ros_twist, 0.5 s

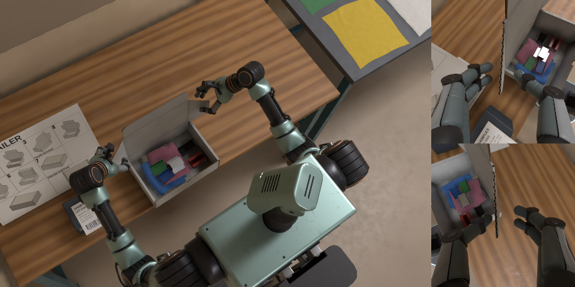R 558 -163 1023, 33 52 -79, 90 -44 9, 34, tips 0 -26 146, 12 25 147, -12 25 147. L 545 183 1023, 36 -50 -79, -87 -49 -9, 34, tips 0 26 146, 12 -25 147, -12 -25 147. Base. Camera -25 294 2476, 27 -26 -93, -57 -82 6

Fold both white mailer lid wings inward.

right_twist: {linear: {x: -0.017, y: -0.003, z: 0.004}, angular: {x: -0.02, y: 0.09, z: 0.01}}
right_gripper: {position: 0.016}
right_thumb: {thumb_x: 0.000, thumb_y: 0.013, thumb_z: 0.000}
right_index: {index_x: 0.000, index_y: -0.015, index_z: 0.000}
right_middle: {middle_x: 0.000, middle_y: -0.013, middle_z: 0.000}
left_twist: {linear: {x: 0.000, y: 0.003, z: 0.002}, angular: {x: 0.00, y: 0.08, z: -0.07}}
left_gripper: {position: 0.014}
left_thumb: {thumb_x: 0.000, thumb_y: -0.013, thumb_z: 0.000}
left_index: {index_x: 0.000, index_y: 0.015, index_z: 0.000}
left_middle: {middle_x: 0.000, middle_y: 0.015, middle_z: 0.000}
cmd_vel: {linear: {x: 0.000, y: 0.000}, angular: {z: 0.000}}
